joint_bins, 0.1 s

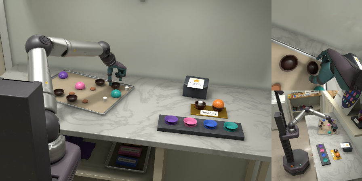R joints -23 60 -58 69 52 38 -4, 734 -106 46, 0 0 -100, 87 -50 0, 42, tips 15 8 124, 15 85 126, 6 44 74, -10 40 66, -21 39 60. Torso joints 614. Base. Camera -783 -416 763, 89 12 -45, 15 -99 4

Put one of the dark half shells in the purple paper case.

128 129 129 129 129 126 127 112 128 128 128 128 128 128 128 128 128 128 128 128 128 128 128 128 128 128 128
